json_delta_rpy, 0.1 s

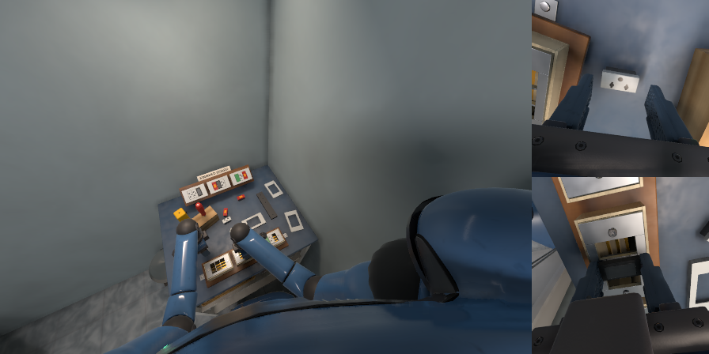R 375 -2 65, 1 0 -100, 99 16 1, 46. L 451 188 57, 0 0 -100, 94 35 0, 62. Base. Camera 105 -21 931, 60 -18 -78, -28 -96 0

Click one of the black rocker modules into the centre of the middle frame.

{"right": {"grip": 0.39}}
